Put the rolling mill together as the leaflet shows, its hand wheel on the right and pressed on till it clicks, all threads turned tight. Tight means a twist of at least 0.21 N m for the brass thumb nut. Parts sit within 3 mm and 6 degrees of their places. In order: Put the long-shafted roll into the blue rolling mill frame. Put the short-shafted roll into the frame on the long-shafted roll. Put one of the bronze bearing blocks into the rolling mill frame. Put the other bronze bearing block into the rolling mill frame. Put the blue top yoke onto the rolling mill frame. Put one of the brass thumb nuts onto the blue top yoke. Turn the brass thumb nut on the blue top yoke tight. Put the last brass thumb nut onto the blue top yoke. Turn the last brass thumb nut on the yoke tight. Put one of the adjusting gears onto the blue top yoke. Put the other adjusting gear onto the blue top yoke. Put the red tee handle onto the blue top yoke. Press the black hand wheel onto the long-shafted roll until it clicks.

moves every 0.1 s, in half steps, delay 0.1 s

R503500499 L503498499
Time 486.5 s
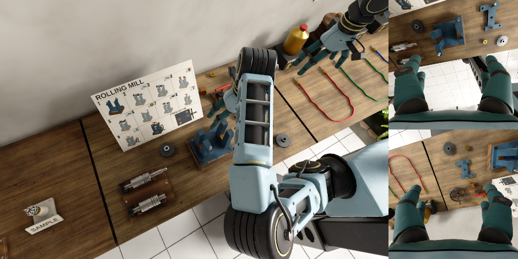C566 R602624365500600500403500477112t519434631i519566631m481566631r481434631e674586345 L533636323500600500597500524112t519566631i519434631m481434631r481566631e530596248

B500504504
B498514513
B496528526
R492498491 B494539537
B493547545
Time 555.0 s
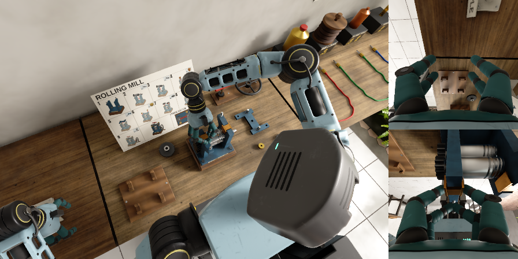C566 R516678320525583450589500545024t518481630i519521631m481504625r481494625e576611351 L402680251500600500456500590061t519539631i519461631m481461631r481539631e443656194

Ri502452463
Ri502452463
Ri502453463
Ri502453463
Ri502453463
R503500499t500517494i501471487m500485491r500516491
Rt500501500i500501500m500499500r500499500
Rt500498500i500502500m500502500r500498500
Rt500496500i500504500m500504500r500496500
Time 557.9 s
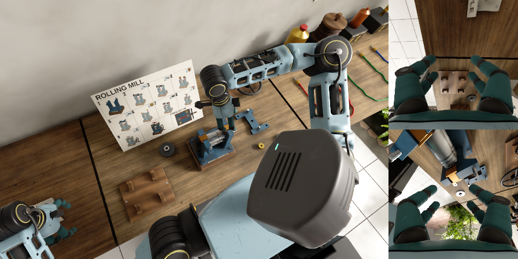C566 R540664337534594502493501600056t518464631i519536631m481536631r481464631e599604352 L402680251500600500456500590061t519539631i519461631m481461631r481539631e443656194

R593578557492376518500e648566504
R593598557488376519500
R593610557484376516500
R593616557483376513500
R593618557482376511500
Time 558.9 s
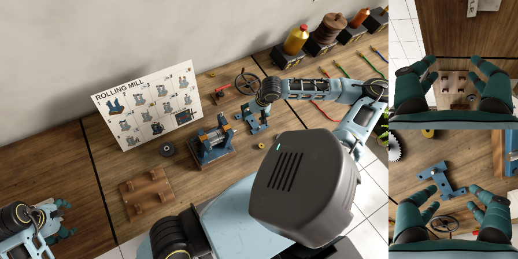C566 R575704361499600504402500480056t518464631i519536631m481536631r481464631e647634337 L402680251500600500456500590061t519539631i519461631m481461631r481539631e443656194

R534542519494458498500e504504493
Re501500498
R508508502501490498500
hold
hold
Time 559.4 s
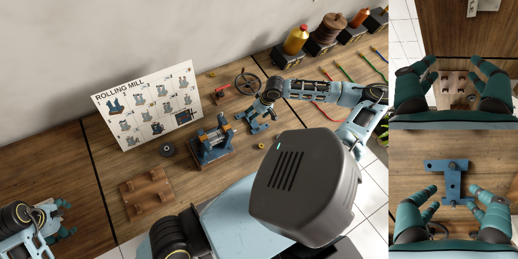C566 R580712365500600500410500457056t518464631i519536631m481536631r481464631e648634337 L402680251500600500456500590061t519539631i519461631m481461631r481539631e443655194

R503500499500500500500
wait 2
R501510498
R500524500
R500544500
R502560501
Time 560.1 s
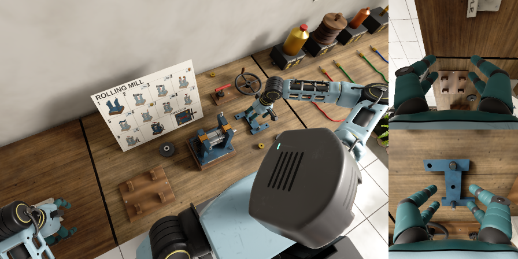C566 R580714365500600500410500456056t518464631i519536631m481536631r481464631e647635338 L402680251500600500456500590061t519539631i519461631m481461631r481539631e443655194

R502564501
R503560499
R501544498
R501528498
hold
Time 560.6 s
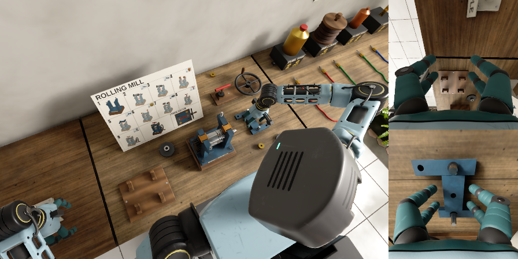C566 R580725365500600500410500456056t518464631i519536631m481536631r481464631e644637340 L402680251500600500456500590061t519539631i519461631m481461631r481539631e443655194

hold
hold
Rt500506500i500494500m500494500r500506500
Rt500512500i500488500m500488500r500512500
Rt500512500i500488500m500488500r500512500
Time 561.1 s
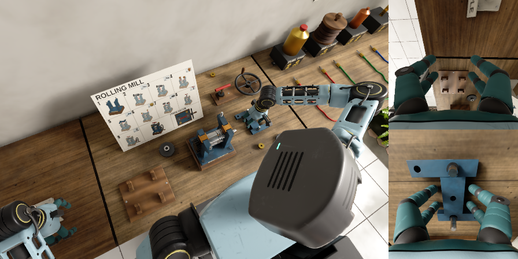C566 R580726365500600500410500456046t518469631i519532631m481532631r481469631e644637341 L402680251500600500456500590061t519539631i519461631m481461631r481539631e443655194

Rt500512500i500488500m500488500r500512500
Rt500505499i500492498m500491498r500508498
Rt500517494i500473489m500472489r500527489
Rt500529486i500457475m500457475r500543475
Rt500532484i500454471m500453471r500546471
Rm500454471
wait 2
R501494498
R501486498
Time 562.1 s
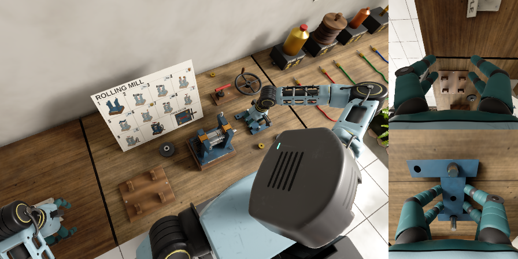C566 R580726365500600500410500456033t518476630i519525631m481525631r481476631e644637340 L402680251500600500456500590061t519539631i519461631m481461631r481539631e443655194

R496464494500506500500
R487438489500512500500
R473406479500524500500
R459376472500534500500
R446360464500544500500
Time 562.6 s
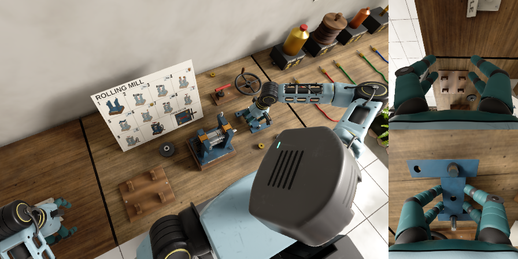C566 R576714363500600500406500466033t518476630i519525631m481525631r481476631e645635339 L403680251500600500456500590061t519539631i519461631m481461631r481539631e443656194

R438352457500550500500
R435352454500556500500
R432352451500558500500e456448532
R428356450500562500500e442436536
R421362445500566500500
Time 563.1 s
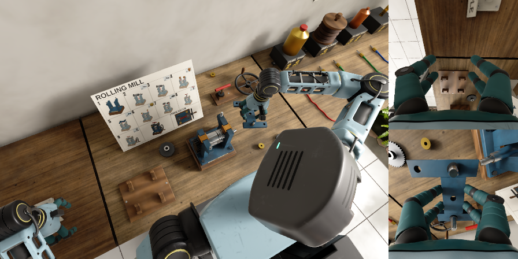C566 R563685354500600500400500504033t518476630i519525631m481525631r481476631e639627344 L403680251500600500456500590061t519539631i519461631m481461631r481539631e443656194

R411378438500576500500
R399394430499586502500
R387420421499596502500e380424533
R380440417499602502500e369422523
R383462418499598502500e368432512
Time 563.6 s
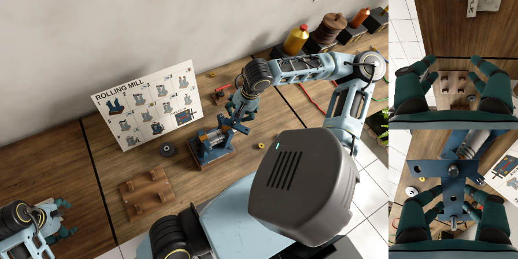C566 R543666341500600501420500560033t518476630i519525631m481525631r481476631e618612351 L402680251500600500456500590061t519539631i519461631m481461631r481539631e443656194

R396478425499590502500e382444502
R422490441499568504500e409462496
R448496460499548504500
R473496479499526504500
hold
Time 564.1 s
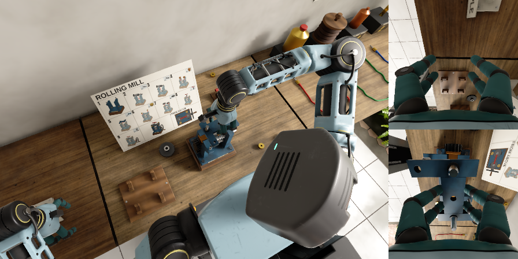C566 R527664330500600500455500590033t518476630i519525631m481525631r481476631e600604351 L402680251500600500456500590061t519539631i519461631m481461631r481539631e443656194

R497494495
hold
hold
hold
R503500497502500501500
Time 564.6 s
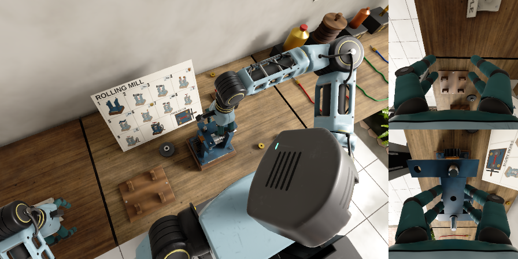C566 R526664329500600500457500590033t518476630i519525631m481525631r481476631e599604351 L402680251500600500456500590061t519539631i519461631m481461631r481539631e443656194

R504506495
R504514493
R504522495
R503530497
R503534497
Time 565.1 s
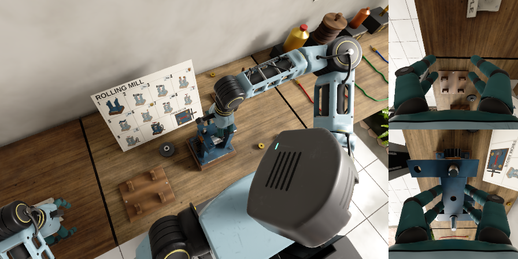C566 R526669329500600501457499590033t518476630i519525631m481525631r481476631e598605352 L402680251500600500456500590061t519539631i519461631m481461631r481539631e443656194

R503536499
R503540497t500529486
R503536499503498499500
R501522498t501529487i500453470m500453469r500544473
hold
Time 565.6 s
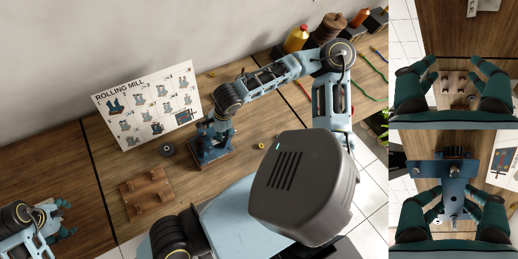C566 R526676329500600501456499590033t518476629i519525631m481525631r481476630e597608353 L402680251500600500456500590061t519539631i519461631m481461631r481539631e443656194

R503502499
Rt500529487i500454471m500454471
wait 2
R503502499t500516495i500473490m500474490r500526490
Rt501500500i500499500m500499500r500499500
Rt500498500i500502500m500502500r500498500
Rt500496500i500504500m500504500r500496500
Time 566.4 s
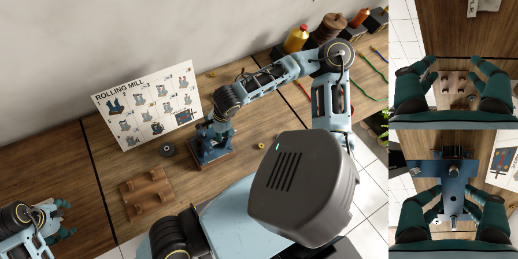C566 R526676329500600502456498590037t519474630i519527631m481527631r481474631e597608353 L402680251500600500456500590061t519539631i519461631m481461631r481539631e443656194

Rt500493500i500507500m500507500r500493500
Rt500492501i500507500m500507500r500492500
Rt500495501i500505500m500505500r500495500
Ri500502500m500502500
R503496499
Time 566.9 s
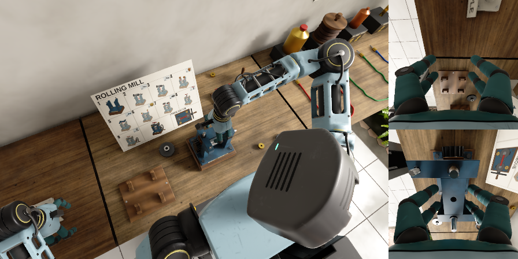C566 R526677329500600501456499590051t519466631i519534631m481534631r481467631e597608353 L402680251500600500456500590061t519539631i519461631m481461631r481539631e443656194

R503488499
R503470503500498500500e502484492
R503448511501494498500
R505430531504484495500
R505422556507472490500
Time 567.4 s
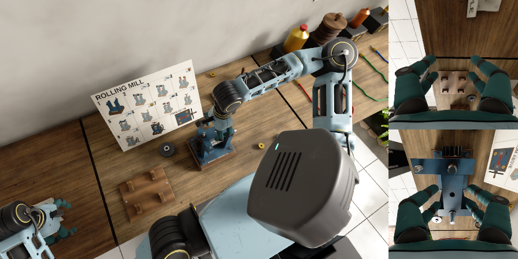C566 R526670330501600502454499589051t519466631i519534631m481534631r481467631e598605352 L402680251500600500456500590061t519539631i519461631m481461631r481539631e443656194

R505436588511456485500
R506462618517440480500
R508496639519430479500e492512506
R510528652524424478500e495520509
R511552655527422481500e501524511
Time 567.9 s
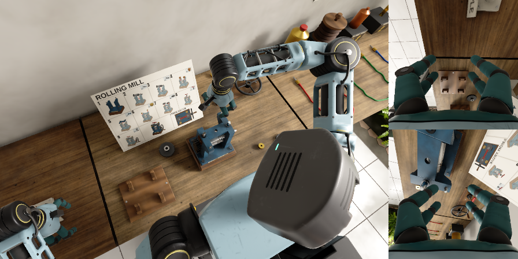C566 R527663354509599513423499564051t519466631i519534631m481534631r481467631e598606353 L402680251500600500456500590061t519539631i519461631m481461631r481539631e443656194

R514568654531422483500
R512576651531422487500
R513582649533424490500
R513584649533424494500
R515584650535424496500e536548512
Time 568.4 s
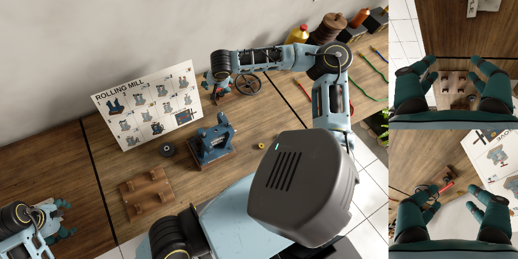C566 R529678385505593537401499515051t519466631i519534631m481534631r481466631e601614356 L402680251500600500456500590061t519539631i519461631m481461631r481539631e443656194

R517584650534422500500e541550509
R517582650534422505500e542554507
R517584650533422509500e538558506
R517584650532422512500
R515582642529426514500
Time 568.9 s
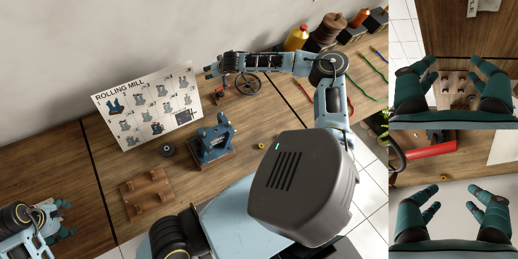C566 R530695416478583551407499462051t519466631i519534631m481534631r481466631e608625357 L402680251500600500456500590061t519539631i519461631m481461631r481539631e443656194

R516576627527434513500
R516562602524448512500
R512544573518464510500
R509528545512480508500
R505514523
